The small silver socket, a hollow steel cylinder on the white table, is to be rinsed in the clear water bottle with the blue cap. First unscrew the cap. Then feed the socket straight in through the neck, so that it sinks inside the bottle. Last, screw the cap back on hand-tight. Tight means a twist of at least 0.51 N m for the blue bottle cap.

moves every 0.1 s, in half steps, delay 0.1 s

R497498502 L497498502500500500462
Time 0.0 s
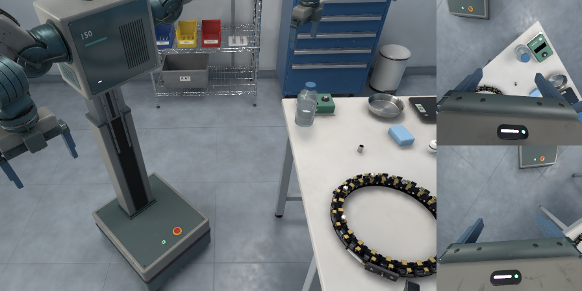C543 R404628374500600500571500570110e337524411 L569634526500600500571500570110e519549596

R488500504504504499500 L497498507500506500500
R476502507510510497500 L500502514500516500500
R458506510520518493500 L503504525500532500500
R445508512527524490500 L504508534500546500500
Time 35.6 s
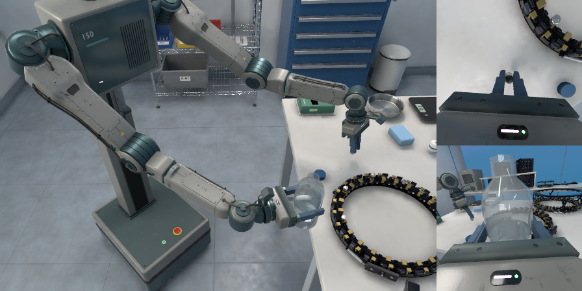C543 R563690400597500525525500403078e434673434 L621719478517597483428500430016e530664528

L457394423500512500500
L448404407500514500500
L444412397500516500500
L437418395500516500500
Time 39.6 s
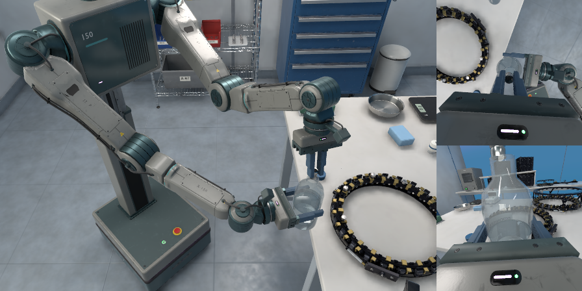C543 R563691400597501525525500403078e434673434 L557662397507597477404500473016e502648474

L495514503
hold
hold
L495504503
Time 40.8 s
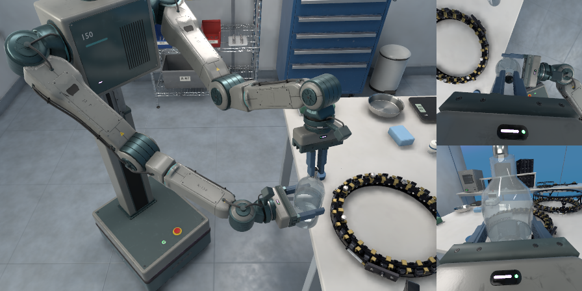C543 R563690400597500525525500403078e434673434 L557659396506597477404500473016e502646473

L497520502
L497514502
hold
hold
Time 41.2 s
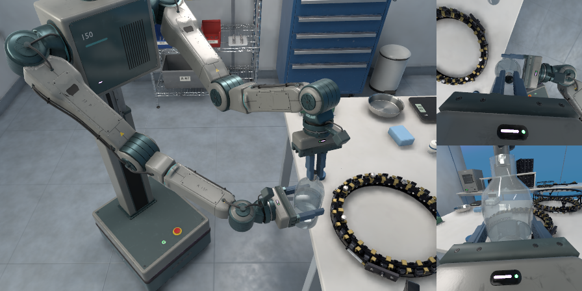C543 R563690400597500525525500403078e434673434 L557663396506597477404500473016e502647473

hold
hold
L497496502500500500514
hold
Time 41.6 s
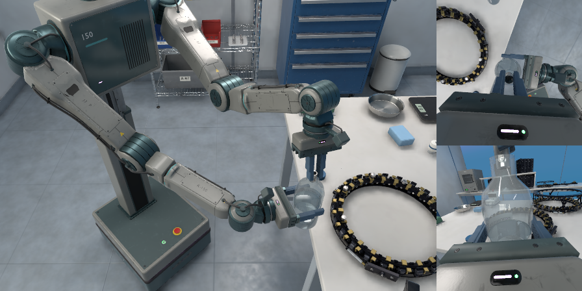C543 R563690400597500525525500403078e434673434 L557663396506597477404500473016e501648473

hold
hold
hold
hold
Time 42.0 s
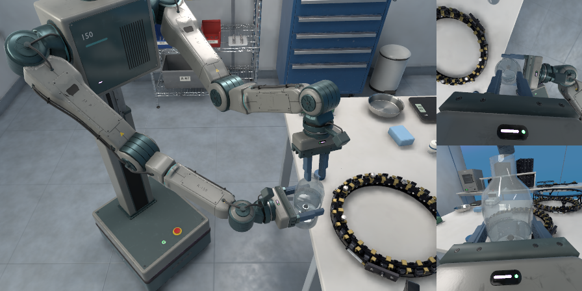C543 R563690400597500525525500403078e434673434 L557663396506597477404500473030e502648473

L498490504
L503478508
L520472520500496500500
L541474537500492500500
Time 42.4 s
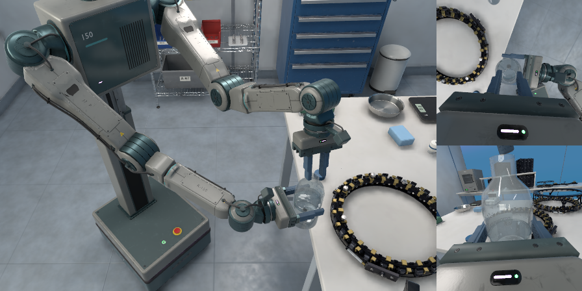C543 R563690400597500525525500403078e434673434 L557662396506597477404500473030e502647473

L565486560500486500500
L581502579502482499500
L582526594503482500534
L570552602507484503500
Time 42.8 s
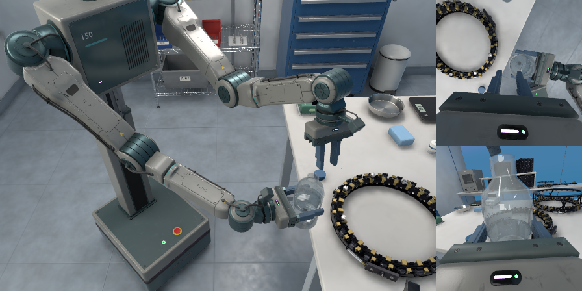C543 R563690400597500525525500403078e434673434 L567660405508597478406500466030e507647477

L554572604511486505500
L542588603512488506500
L533594602513488505500
L529596602513488505500
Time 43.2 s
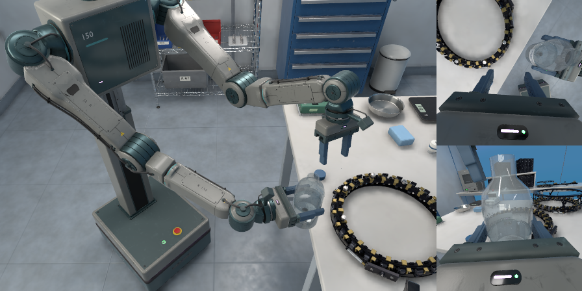C543 R563690400597500525525500403078e434673434 L577672421507598483409499458064e513654487

L524598603513488505500
L523598604512488506500
L520600604513488508500
L517600603513488508500
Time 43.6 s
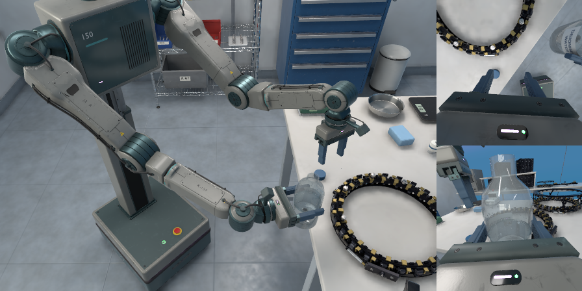C543 R563690400597500525525500403078e434673434 L582689437504599491412499452064e515664498

L514602596513488505500
L511606588513488505500
L507604569511490505500
L503598549
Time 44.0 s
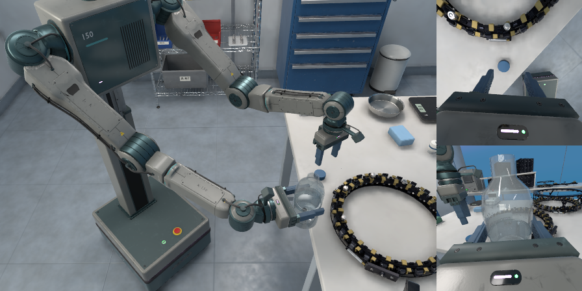C543 R563690400597500525525500403078e434673434 L585706452501600498415500447064e515671509

L500582527503498500500
L498562514
L496538505
hold
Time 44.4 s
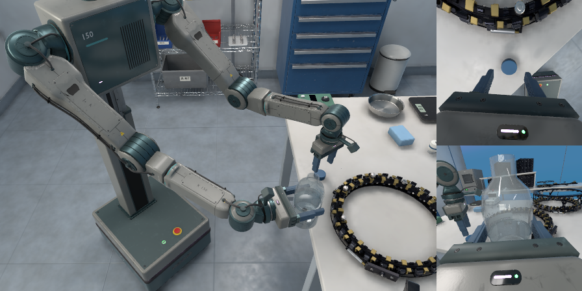C543 R563690400597500525525500403078e434673434 L585720457500600500416500445064e514676513

L496504501
hold
hold
hold
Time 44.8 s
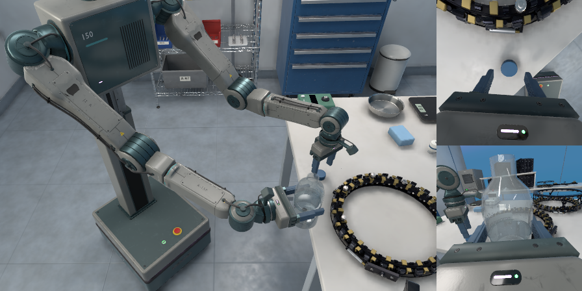C543 R563690400597500525525500403078e434673434 L585721457500600500416500445064e514676513

hold
hold
hold
L497494500
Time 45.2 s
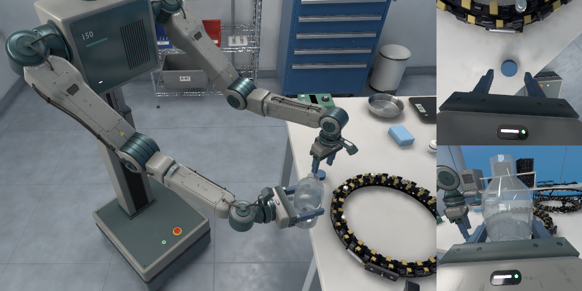C543 R563690400597500525525500403078e434673434 L585721457500600500416500445064e514676513

hold
hold
hold
L496506501
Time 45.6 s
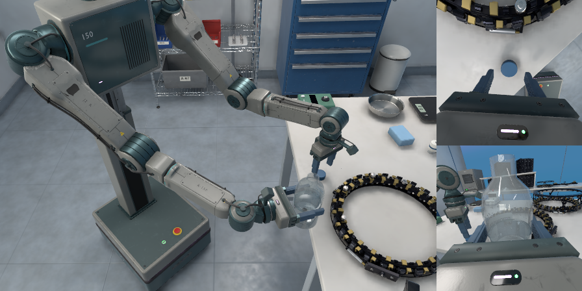C543 R563690400597500525525500403078e434673434 L585721457500600500416500445064e514676513

L497520502
L495536503
L495546503
L495542503
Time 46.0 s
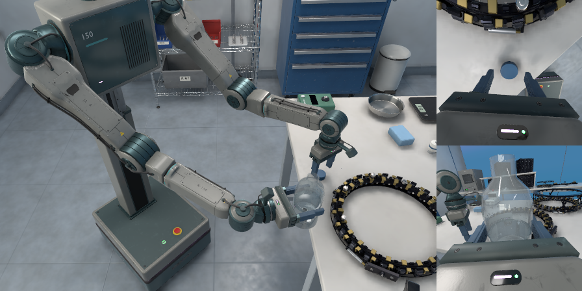C543 R563690400597500525525500403078e434673434 L585725457500600500416500445064e514676513

L494534502
L496518501
hold
hold
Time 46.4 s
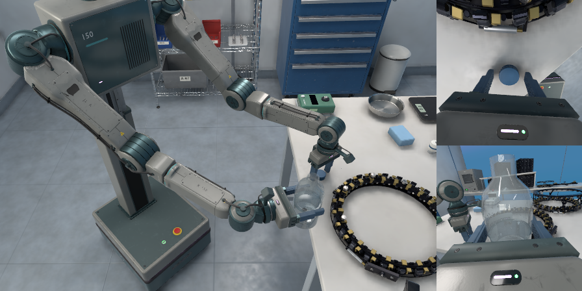C543 R563690400597500525525500403078e434673434 L585731457500600500416500445064e513677513

hold
L496496501500500500460
L496496501500500500460
L497496502500500500460
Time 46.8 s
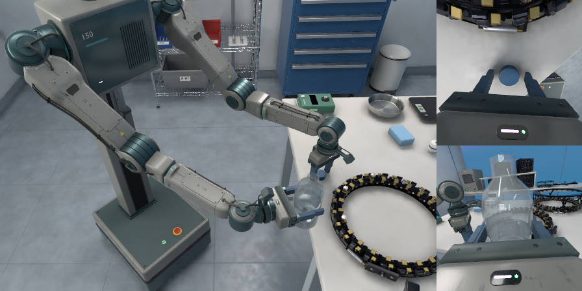C543 R563690400597500525525500403078e434673434 L585731457500600500416500445064e513677513

hold
L497494502500500500460
L496494501500500500460
L496492501
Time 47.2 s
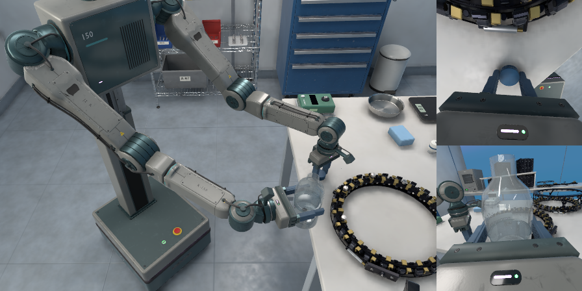C543 R563690400597500525525500403078e434673434 L585731457500600500416500445040e513677513

L496482501
L496466501
L497442502
L497420500
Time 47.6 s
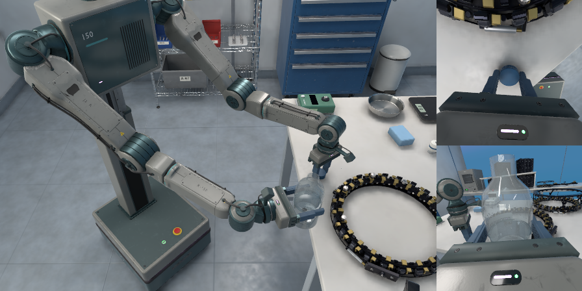C543 R563690400597500525525500403078e434673434 L585729457500600500416500445040e513677513

L495396493
L493380483
L489374464
L487376443500502500500
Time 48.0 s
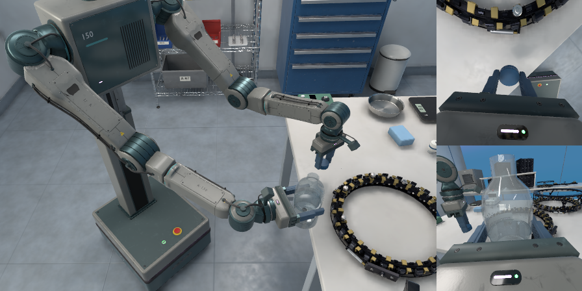C543 R563690400597500525525500403078e434673434 L585713456500600500416500445040e514675513

L483386424500504500500
L479392412
L475396407500504500500
L471398405500504500500
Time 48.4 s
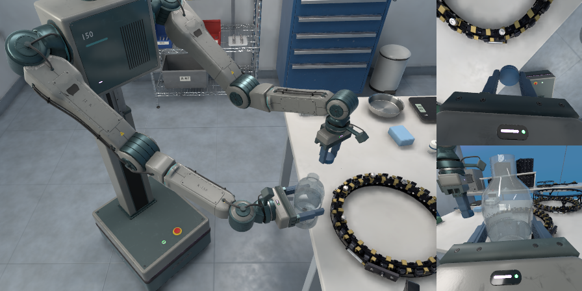C543 R563690400597500525525500403078e434673434 L583696444500600500415500447040e516666503

L470398406500504500500
L467398406500504500500
L464398405499504498500
L461400405499504498500
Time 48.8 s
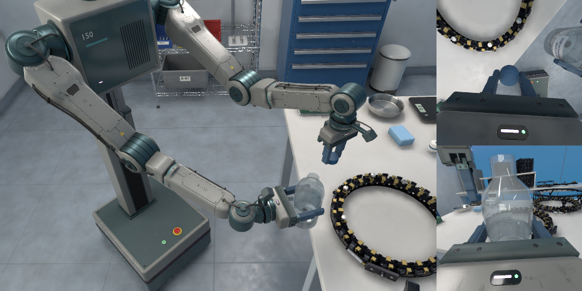C543 R563690400597500525525500403078e434673434 L579680429499600500414500448040e516654490

L454406405499504498500
L447414405499506498500
L431432407500510500500
L420450412500514500500
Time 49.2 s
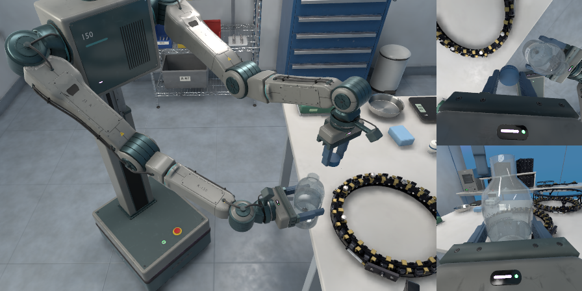C543 R563690400597500525525500403078e434673434 L572666413500600500413500451040e514639479

L418470423500516500500
L423482437499514498500
L439492455499512498500
L455494471
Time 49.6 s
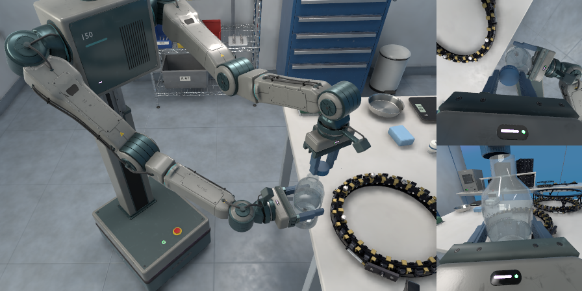C543 R563690400597500525525500403078e434673434 L560662400500600500409500458040e507631471

L472496485
hold
hold
hold
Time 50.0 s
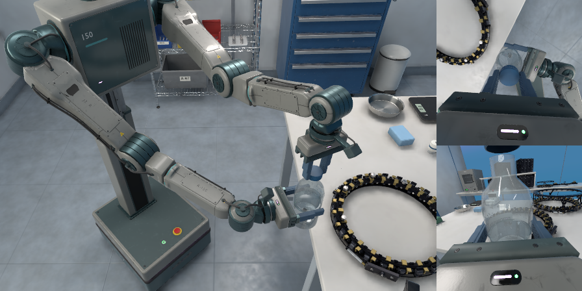C543 R563690400597500525525500403078e434673434 L556661397500600500408500460040e504631469

hold
L495496503500502500500
L495502503
L496512505
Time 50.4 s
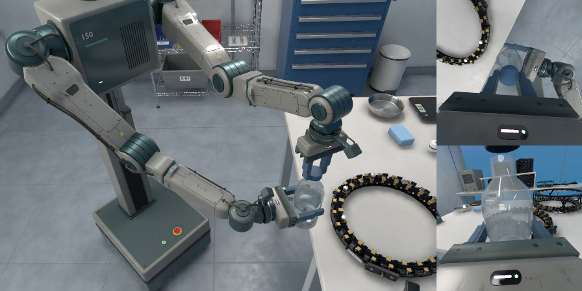C543 R563690400597500525525500403078e434673434 L556662397500600500408500460040e504631468

L496520505
L496526505
L498520504500512500500
L495512503500532500500
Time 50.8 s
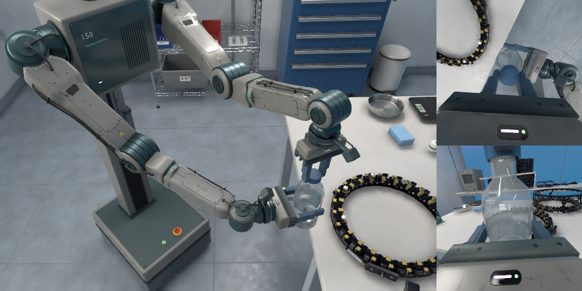C543 R563690400597500525525500403078e434673434 L556665397500600500408500461040e504633469

L495504503500564500500
L494498502498596501500
L494498502498622501500
L497498502498634501500
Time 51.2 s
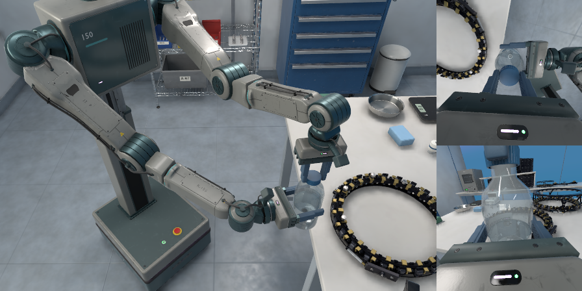C543 R563690400597500525525500403078e434673434 L556666398500600501400500496040e504633469

L497498502498640501500
L497500502498640501500
L494498502498642501500
L494498502498642501500
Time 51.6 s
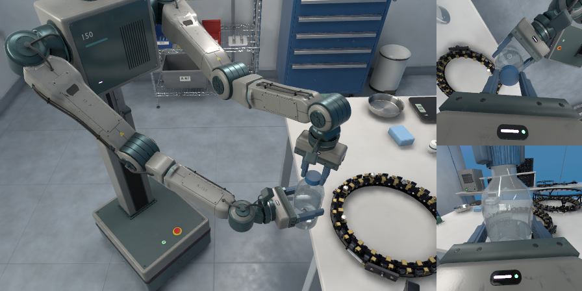C543 R563690400597501525525500403078e434673434 L556666398500600500425500566040e504633469

L494498502498642501500
L494500502498642501500
L494500502498642501500
L494500502498642501500
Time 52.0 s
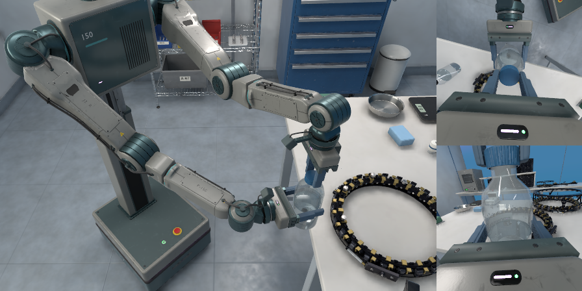C543 R563690400597500525525500403078e434673434 L556666398500600501492499600040e504633469

L494498502498640501500
L494498502498640501500
L494498502498642501500
L495498503498642501500
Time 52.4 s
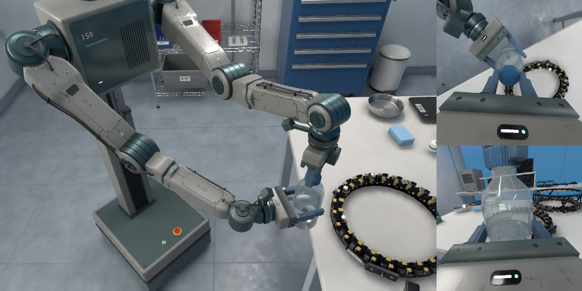C543 R563690400597500525525500403078e434673434 L556667397500600501564499577040e504633469

L497500502498642501500
L497500502498642501500
L496498501498642501500
L494498502498642501500
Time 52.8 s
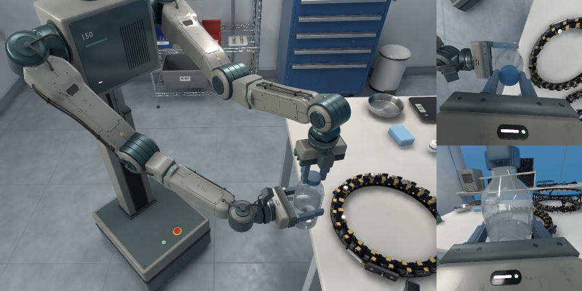C543 R563690400597501525525500403078e434673434 L556667398500600501600500509040e504633469

L494498502498640501500
L494498502498640501500
L494498502498642501500
L495498503498642501500
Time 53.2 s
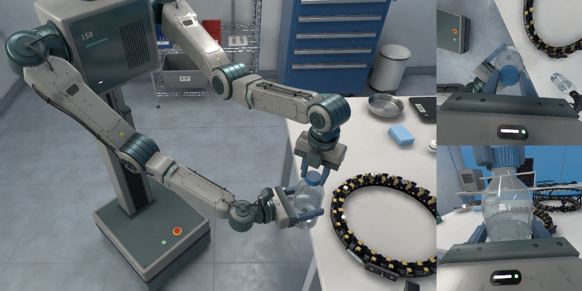C543 R563690400597501525525500403078e434673434 L556667397500600501571500430040e504633469

L495498503498642501500
L495498503498642501500
L497498502498642501500
L497498502500642503500
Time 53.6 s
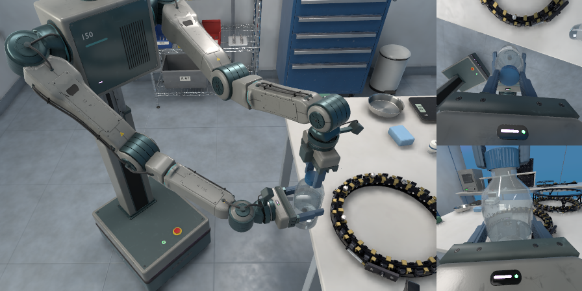C543 R563690400597500525525500403078e434673434 L556667398501600501511500401040e504634469

L496498501500632503500
L494498502498614501500
L494498502498584501510
L494498502498550501500
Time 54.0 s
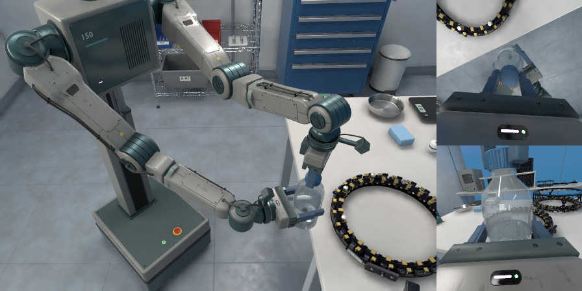C543 R563690400597501525525501403078e434673434 L556667397500600501444501417040e504633469

hold
hold
hold
hold
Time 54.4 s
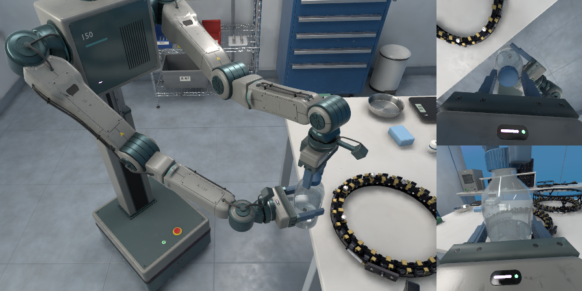C543 R563690400597500525525500403078e434673434 L556667397500600501432500427050e504633469

L496496505498490501500
L496494505500470500500
L496494505499442498500
L495494503499410498500
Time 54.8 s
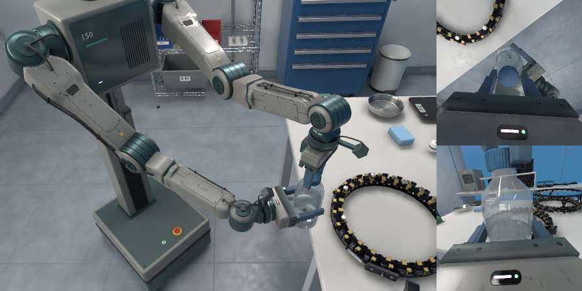C543 R563690400597500525525500403078e434673434 L556667397499600500438500421050e504633469

L495496503499388498500
L495496503500376500500
L497494502500372500500
L497494502500372500500
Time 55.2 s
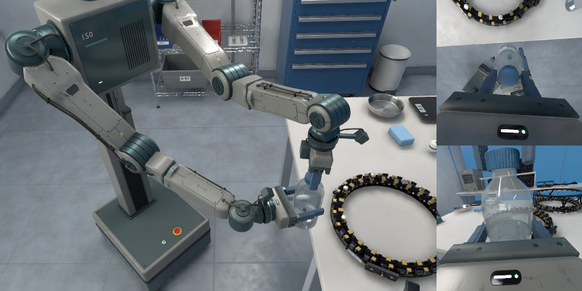C543 R563690400597500525525500403078e434673434 L556667397500600500493500400050e504634469

L497494502500370500500
L495496503500370500500
L495496503500370500500
L496496505500370500500
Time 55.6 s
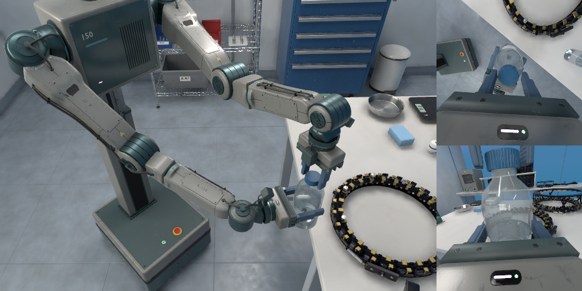C543 R563690400597500525525500403078e434673434 L556667397500600500560500420050e504633469

L495496503500370500500
L495494503500370500500
L495494503500380500500
L495494503500396500500
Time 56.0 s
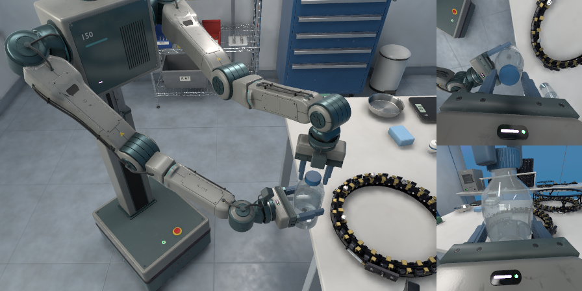C543 R563690400597500525525500403078e434673434 L556667397500600500598500479050e504633469

L495496503500422500500
L495496503500454500500
hold
hold
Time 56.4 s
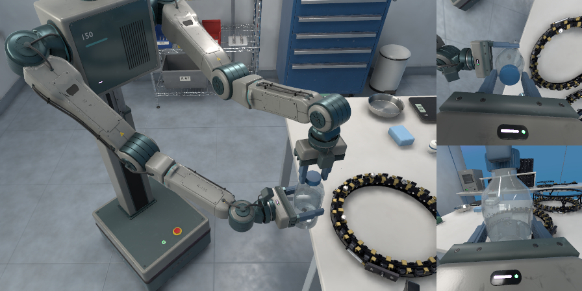C543 R563690400597500525525500403078e434673434 L556667397500600500598500520050e504633469

L496496505500498500460
L496496505500500500460
L498496504500500500460
L495496503500500500460
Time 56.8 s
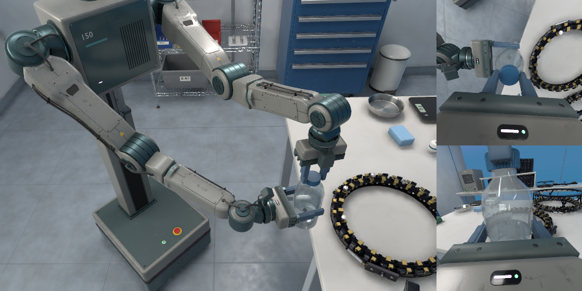C543 R563690400597500525525500403078e434673434 L556667397500600500598500522041e504633469

hold
hold
L495496503500512500500
L495496503500534500500
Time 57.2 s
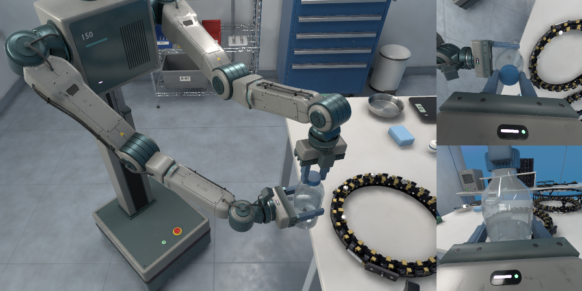C543 R563690400597500525525500403078e434673434 L556667397500600500598500522040e504633469

L495496503500566500500
L497496502500598500500
L497496502500622500500
L497496502499636498500
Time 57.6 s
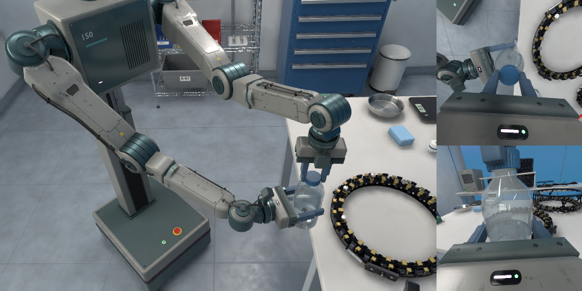C543 R563690400597500525525500403078e434673434 L556667397499600500599501485040e504633469

L495496503499642498500
L495498503497644500500
L497498502497638500500
L497498502497628500500
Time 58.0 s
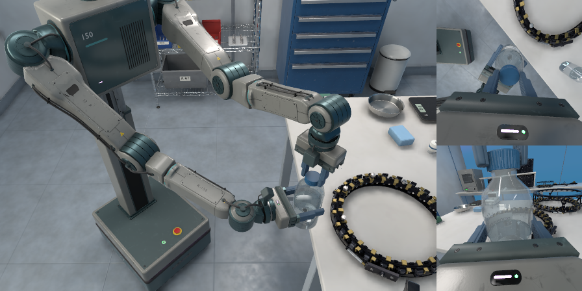C543 R563690400597500525525500403078e434673434 L556667398500600501561501420040e504633469

L497496502497608500500
L497496502497588500500
L496496501497568500500
L496496501497552500500
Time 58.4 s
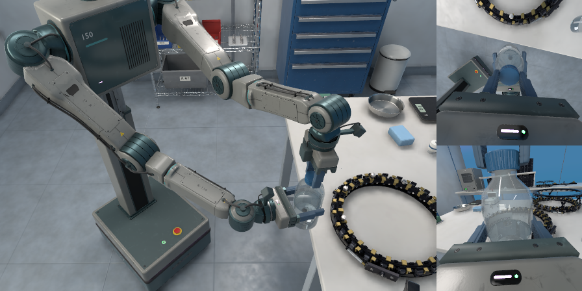C543 R563690399597501524524499403078e434673434 L556667398500600501507501400040e504633469

L496496501497536500500
hold
hold
L497496502496508501500
